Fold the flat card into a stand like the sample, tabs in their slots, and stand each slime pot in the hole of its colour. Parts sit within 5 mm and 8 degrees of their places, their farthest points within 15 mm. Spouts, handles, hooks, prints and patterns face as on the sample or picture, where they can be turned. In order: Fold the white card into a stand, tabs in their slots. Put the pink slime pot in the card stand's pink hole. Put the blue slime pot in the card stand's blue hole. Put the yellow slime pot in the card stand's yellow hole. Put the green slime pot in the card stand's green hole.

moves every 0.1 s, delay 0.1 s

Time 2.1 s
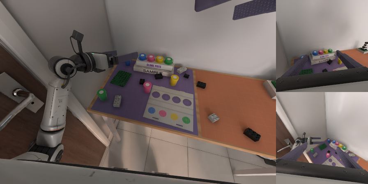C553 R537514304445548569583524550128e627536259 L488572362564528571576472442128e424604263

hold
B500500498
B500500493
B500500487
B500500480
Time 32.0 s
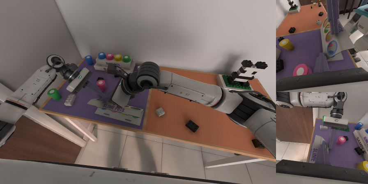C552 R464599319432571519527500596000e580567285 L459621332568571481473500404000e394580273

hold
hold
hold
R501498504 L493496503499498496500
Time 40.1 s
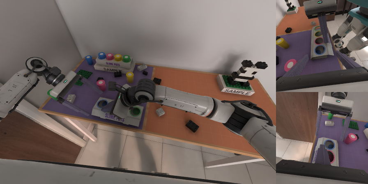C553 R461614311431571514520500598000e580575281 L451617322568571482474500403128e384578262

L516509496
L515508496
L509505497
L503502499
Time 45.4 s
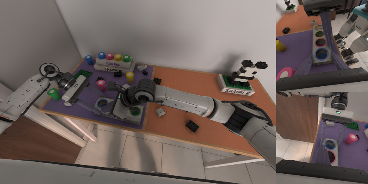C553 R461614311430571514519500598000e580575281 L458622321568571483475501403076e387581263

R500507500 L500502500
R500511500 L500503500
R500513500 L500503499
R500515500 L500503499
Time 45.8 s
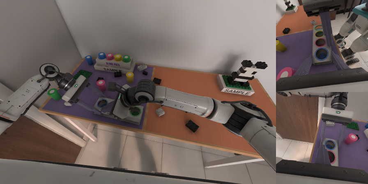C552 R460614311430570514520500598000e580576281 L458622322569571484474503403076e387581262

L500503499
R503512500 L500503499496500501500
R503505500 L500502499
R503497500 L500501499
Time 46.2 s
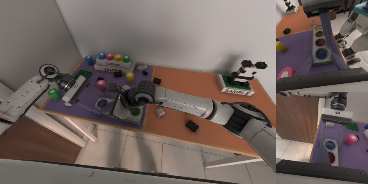C552 R460615311429569514519499598000e580576281 L458623322569571485474504403076e387581262

R501496500
R500497500
hold
hold
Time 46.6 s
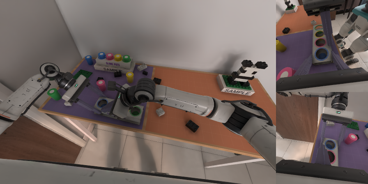C552 R461613311431571514520500598000e579575281 L458622322568571482474501403076e387581263

R499500500500500500540 L500502499499500500514
R500500500500500500540
R500500500500500500540
R500500501500500500540
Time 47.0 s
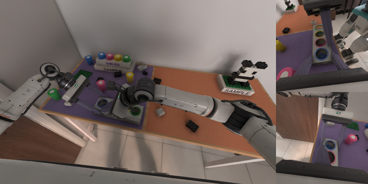C552 R461613311431571514520500598019e579575281 L458622322568571482474501403079e387581263

R500500500500500500539
R500500500
hold
hold
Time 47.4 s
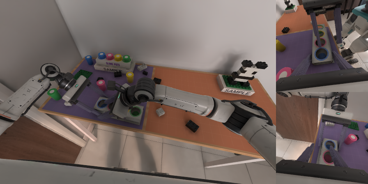C553 R461613311431571514520500598068e579575281 L458623321568571482474500403090e387581263

R500500500 L499498500
R502497500 L498491500
R504492499 L497481501
R507486499 L495469502e497493504
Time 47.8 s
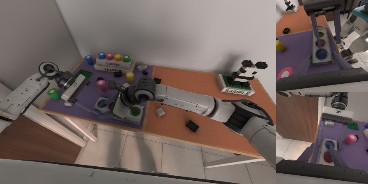C553 R462612311431571514520500598068e580574282 L457618321568571482474500403090e387579263

R508483499500501500500 L492461505500499500500
R507481506500503500500 L490463515500495500500
R504481514500506500500 L488471526500489499500
R498487520500509500500 L488481535501485499500
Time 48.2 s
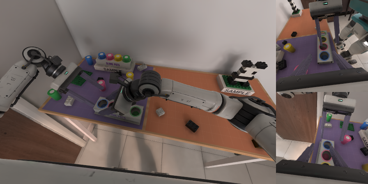C552 R464604313432571517524500597068e582571283 L453603328570570488483500401090e385575266

R493494524500511500500 L488489540501483499500
R492498527500511500500 L488493542501482499500
R491498527500511500500 L488494543501482499500
R491499526500512500500 L488494542501482499500
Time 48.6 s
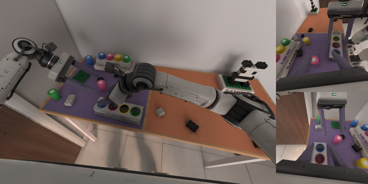C553 R461602324435571528540500592068e575570285 L448599346572570507509501400090e386573270

R492501526500512500500 L487494541501482499500
R492503527501512500500 L486495540501482500500
R492504527501511500500 L486496538501482500500
R492505526500511500500 L486497536501482499500
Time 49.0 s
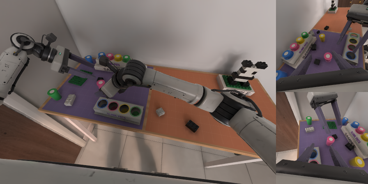C553 R458603336441571539555500583068e567570287 L442597363568569526535501406090e388571274

R492506525500511500500 L486499535501481499500
R493506524501511500500 L486500534501481499500e506504504
R494505521501510500500 L485501532501482499500
R495504516501507500500 L484502531501482500500
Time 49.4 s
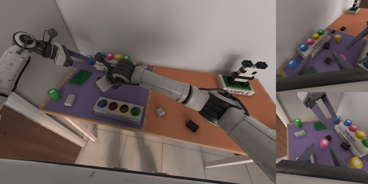C553 R454605346448571548568500573068e558570287 L436597378559567545559501420090e390572276

R497503511501505500500 L484503529501482500500
R499502506 L484504527501482499500
L483507526501482499500
L483508524501482500500
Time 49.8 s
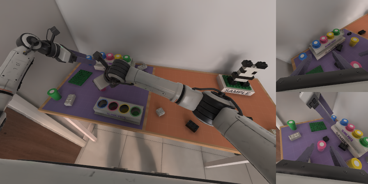C553 R454606350451571550571500570068e556569287 L429599391545566559579501439090e392572278

L483508523501482500500
L483509522501482499500
L483510521501481499500
L482509521501481500500
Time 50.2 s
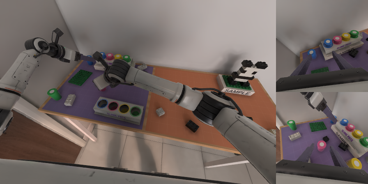C553 R454606349451571550571500570068e556569287 L422603400528565570593500462090e395574280

L482509521501482500500
L485508518501484499500
L487507514501487499500
L492504508501492500500
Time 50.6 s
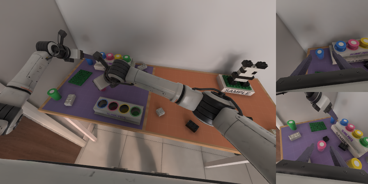C553 R454606349451571550571500570068e556569287 L415606408511564576599500485090e400574283

hold
L500500500
hold
hold
R497504503
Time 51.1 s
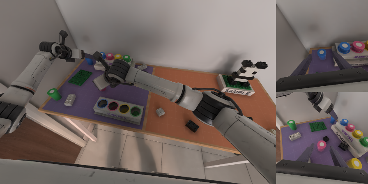C553 R454606349450571550571500570068e556569287 L414607409509564576599500488090e401575284

R494508506
R490513508
R489515510
R490514509
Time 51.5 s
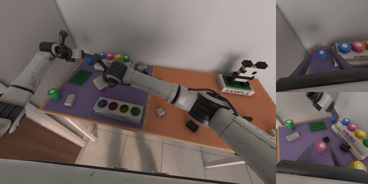C553 R450611353451571550571500570068e551570286 L414606409509564576599500488090e401575284

R493510507
R496505504
hold
hold
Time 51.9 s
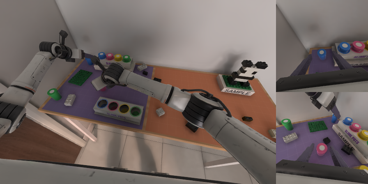C553 R448614355450571550571500570068e548570286 L414606409509564576599500488090e401575284

hold
R501501500500500500472
hold
R500500500
hold
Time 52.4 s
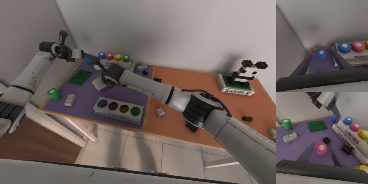C553 R448614355450571550571500570056e548570286 L414607409509564576599500488090e401575284

hold
hold
R500496500
R500490500500500500494
R501482498500499500500
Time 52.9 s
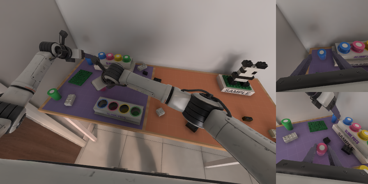C553 R448613355450571550571500570045e548569286 L414607409509564576599500488090e401575284

R504475494
R508474487500498500500
R514480477499496500500
R519487469499495500500
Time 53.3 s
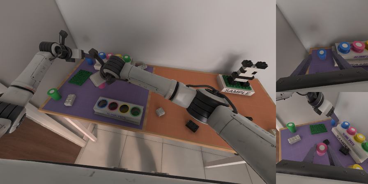C553 R450603350449571549569500572045e555567288 L414607409509564576599500488090e401575284

R523493462500495500500
R525497459500495500500
R525499458499495500500e536506494
R524500461499495500500
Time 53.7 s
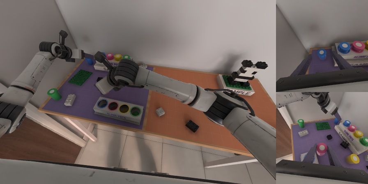C553 R461600334445570545564500577045e570571286 L414607409509564576599500488090e401575284

R522501464499495500500
R516503472499496500500
R510507483500497499500
R505508492
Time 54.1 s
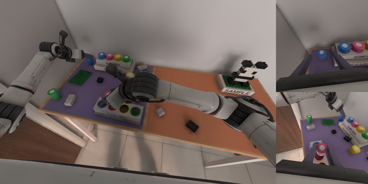C552 R469600320443571541559500581045e580573283 L414607409509564576599500488090e401575284

R501504497
R500501499
hold
hold
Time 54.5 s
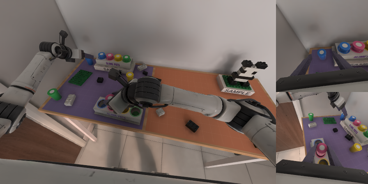C553 R469602319443571541558500581045e580574282 L414607409509564576599500488090e401575284

R500507500 L500504505500500500478
R500514500 L501508509
R501518500 L502512514
R500519500 L501513517
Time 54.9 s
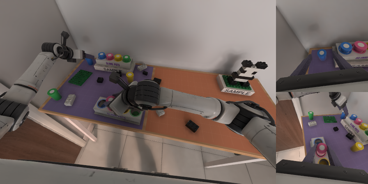C553 R470607319443571541558500581045e581576281 L415610413510564576599500488090e404574287

R500518500 L501512515
R500516500 L501510510
R501509500 L500505505
hold
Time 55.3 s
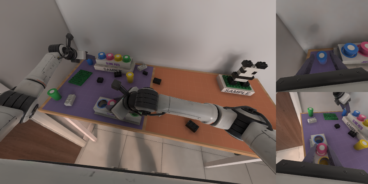C553 R470613319443571541558500581045e581579278 L415614418509564576599500488068e409572291

hold
L501500500
hold
Le507505502
Le511507502
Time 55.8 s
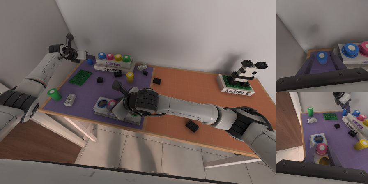C553 R470613319443571541558500581045e581579278 L415614418509564576599500488068e411572291

Le510507502
L499500500e511506502
Le511505502
hold
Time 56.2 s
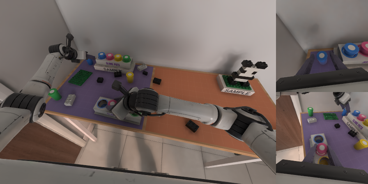C553 R470613319443571541558500581045e581579278 L415614418510564576599500488068e415575291

hold
hold
R500500500500500500523 L500500500500500500472
hold
hold
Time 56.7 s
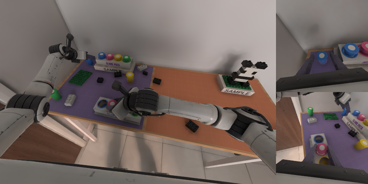C553 R470614319443571541558500581045e581579278 L415614418509564576599500488068e416575292

hold
hold
hold
hold
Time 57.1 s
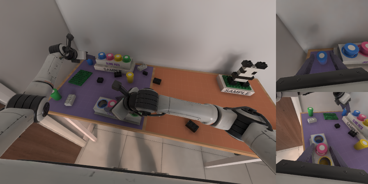C553 R470614319443571541558500581068e581579278 L415614418509564576599500488068e416575292

hold
hold
hold
R500499500 L500495499500500500494
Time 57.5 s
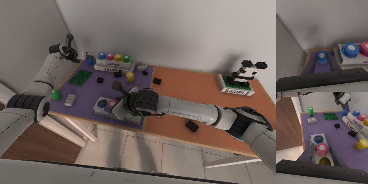C553 R470614319443571541558500581068e581579278 L415614418509564576599500488045e416575292

R502495499 L500487497500501500500
R504490497 L501477493500503500500
R506486496 L503467487500505500500
R508483499 L508467477500508500500
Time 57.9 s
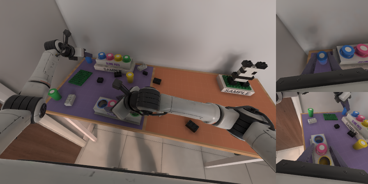C553 R471610318443571541558500581068e583578279 L415605414512564576599500484045e412576289

R511482505500502500500 L515477466500512500500e482514480
R513484513500504500500 L521489457500515500500
R513489521500505500500 L525496452500517500500
R513493527500505500500 L526499449499518499500
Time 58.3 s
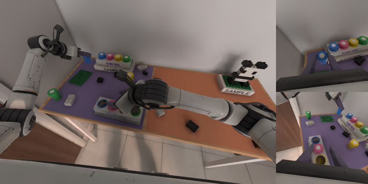C553 R476603323445571544562500578068e585574280 L424598397527564572593501465045e403583278

R513496530500506500500 L527501449499517499500
R512498531500507500500 L527501449500517500500e486513470
R512499531500506500500 L526501449500518500500e488511472
R512500531500506500500 L526501449499518499500e488508473
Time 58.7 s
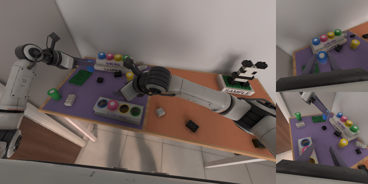C553 R482602336449571548569500573068e586572281 L435598375544564563582501442045e396588265

R513502532500507500500 L526502448499517499500e489505473
R513503532501507500500 L526502448499517500500e490504473
R513504531501507500500 L526501448500518500500e491504475
R512505530500506500500 L525501448500518499500e492503477
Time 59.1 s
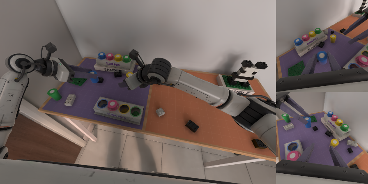C552 R488603350454571553576500565068e585571282 L446599352558565550564501424045e391590253

R511505529500506500500 L525501448499518499500e494503478
R510505526501505500500 L524501449499518499500e496502480
R509504521501505500500 L523501451500517500500e496502481
R507503517500504500500 L518503460500515500500
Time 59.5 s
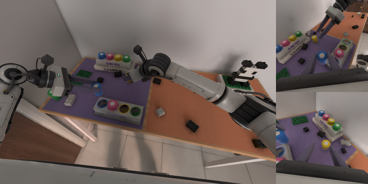C553 R492605361458571557581500559068e583570283 L456599330569564533543501410045e389591244

R505502512500503500500 L512507473499512499500
R503502507 L506508487499507499500
R501501503 L502504495500503500500
hold
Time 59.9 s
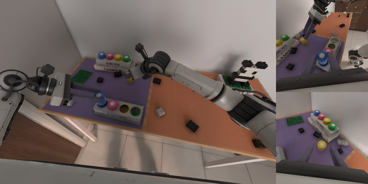C553 R494606365460571558582500557068e582569284 L459602322573564525532500405045e389591241

L500500500
hold
hold
R498504503 L500507501
R495509507 L500514501
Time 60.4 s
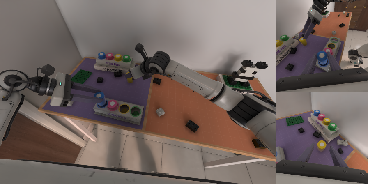C552 R493606366460571558582500557068e582569284 L459603322572564525532500405045e389592241

R492514510 L500518500
R491515512 L500518500
R492513511 L500518500
R494510509 L500516500
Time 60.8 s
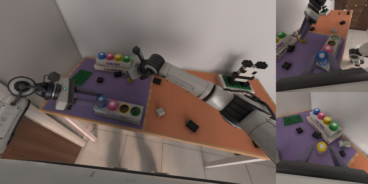C553 R490612370460571558582500557068e576571285 L459611322573564525532500405045e390593238

R497506504 L500509500
hold
hold
hold
R500500501500500500472 L500501500500500500523
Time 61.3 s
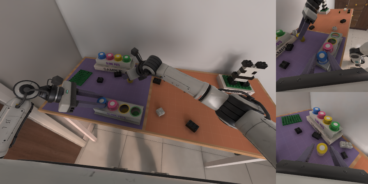C553 R489614372460571558582500557068e575571285 L459613322573564525532500405045e391594237

hold
hold
hold
L500500500
hold
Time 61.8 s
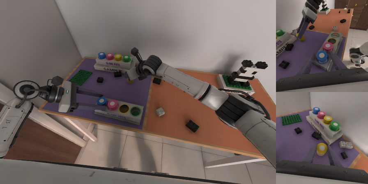C553 R489614372460571558582500557045e574571285 L459613322573564525532500405068e391594237

R500499500 L499498500
R500495500500500500494 L496492499
R500489500 L492485497e496496500
R500482499500499500500 L485478496500497500500e494494497
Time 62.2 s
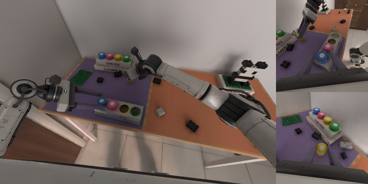C553 R489612372460571558582500557045e575570286 L457610322573564525532500405068e390593237

R499477497500498500500 L479475497500494500500e491493493
R499475489500497500500 L477483500500490500500e494496487
R498478479500495500500 L477493504500485500500
R497486469500494500500 L477497506500483499500
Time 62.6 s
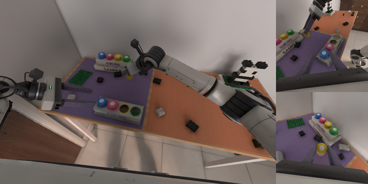C553 R489602367457571556579500561045e578567286 L448603322568564536546500411068e388591231

R496494462500493500500 L476498506501483499500
R496499460500493500500e518503493 L475499506501482500500
R497500459499493500500 L475499505500482500500
R497500458499494500500 L475499505500483500500
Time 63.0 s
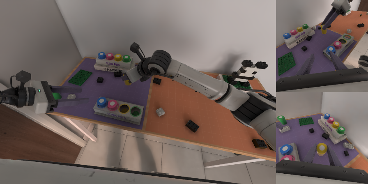C553 R487600350452571552573500569045e586568283 L437602325556563553568500427068e390593222

R496500458499494500500 L475499505500483500500
R495500459500493500500 L474500504501482500500
R496500460500493500500 L473501504501482500500
R496499460500493500500 L472501505500483500500
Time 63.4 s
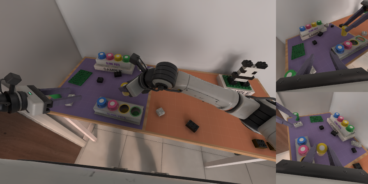C553 R485600331447570547566500575045e591571280 L425602327541563567585501448068e394595216

R497499462499494500500 L470502505500483500500
R497500467499495500500 L468503504500482500500
R498501474500495500500 L466504504501482500500
R499505484500496500500 L465506504501483500500
